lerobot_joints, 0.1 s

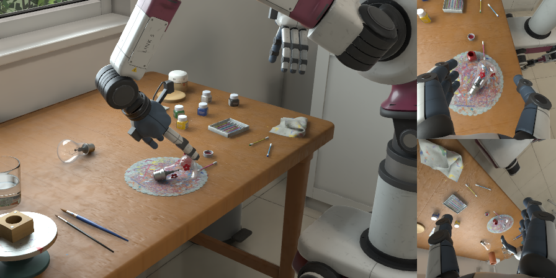R joints 157 8 51 124 -41 -36 -65, 396 19 237, -1 21 -98, -76 64 14, 126, tips 0 -75 145, 23 74 147, 0 74 147, -23 74 147. L joints 137 25 -21 95 37 -64 -73, 473 349 99, -13 -66 -74, -98 20 0, 104, tips 0 62 145, 23 -60 147, 0 -60 147, -23 -60 147. Torso joints 148. Camera -349 1394 717, 52 -75 -41, -81 -59 4
{"right_j1.pos": 156.9, "right_j2.pos": 8.1, "right_j3.pos": 51.1, "right_j4.pos": 123.9, "right_j5.pos": -41.4, "right_j6.pos": -35.7, "right_j7.pos": -64.5, "right_grip.pos": 100, "right_thumb_x.pos": 0.0, "right_thumb_y.pos": -75.3, "right_thumb_z.pos": 145.1, "right_index_x.pos": 23.0, "right_index_y.pos": 73.6, "right_index_z.pos": 146.7, "right_middle_x.pos": 0.0, "right_middle_y.pos": 73.6, "right_middle_z.pos": 146.7, "right_ring_x.pos": -23.0, "right_ring_y.pos": 73.7, "right_ring_z.pos": 146.7, "left_j1.pos": 136.8, "left_j2.pos": 25.4, "left_j3.pos": -20.9, "left_j4.pos": 94.9, "left_j5.pos": 36.6, "left_j6.pos": -63.9, "left_j7.pos": -72.9, "left_grip.pos": 83, "left_thumb_x.pos": 0.0, "left_thumb_y.pos": 61.8, "left_thumb_z.pos": 145.1, "left_index_x.pos": 23.0, "left_index_y.pos": -60.0, "left_index_z.pos": 146.6, "left_middle_x.pos": 0.0, "left_middle_y.pos": -60.0, "left_middle_z.pos": 146.6, "left_ring_x.pos": -23.0, "left_ring_y.pos": -60.0, "left_ring_z.pos": 146.6, "t1.pos": 148.4}

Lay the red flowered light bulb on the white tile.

{"right_j1.pos": 156.9, "right_j2.pos": 8.1, "right_j3.pos": 51.1, "right_j4.pos": 123.8, "right_j5.pos": -41.4, "right_j6.pos": -35.7, "right_j7.pos": -64.6, "right_grip.pos": 100, "right_thumb_x.pos": 0.0, "right_thumb_y.pos": -75.3, "right_thumb_z.pos": 145.1, "right_index_x.pos": 23.0, "right_index_y.pos": 73.6, "right_index_z.pos": 146.8, "right_middle_x.pos": 0.0, "right_middle_y.pos": 73.6, "right_middle_z.pos": 146.8, "right_ring_x.pos": -23.0, "right_ring_y.pos": 73.6, "right_ring_z.pos": 146.8, "left_j1.pos": 135.5, "left_j2.pos": 25.4, "left_j3.pos": -19.8, "left_j4.pos": 94.8, "left_j5.pos": 36.8, "left_j6.pos": -63.0, "left_j7.pos": -73.3, "left_grip.pos": 73, "left_thumb_x.pos": 0.0, "left_thumb_y.pos": 50.8, "left_thumb_z.pos": 145.1, "left_index_x.pos": 23.0, "left_index_y.pos": -51.0, "left_index_z.pos": 146.6, "left_middle_x.pos": 0.0, "left_middle_y.pos": -51.0, "left_middle_z.pos": 146.6, "left_ring_x.pos": -23.0, "left_ring_y.pos": -51.0, "left_ring_z.pos": 146.6, "t1.pos": 148.4}
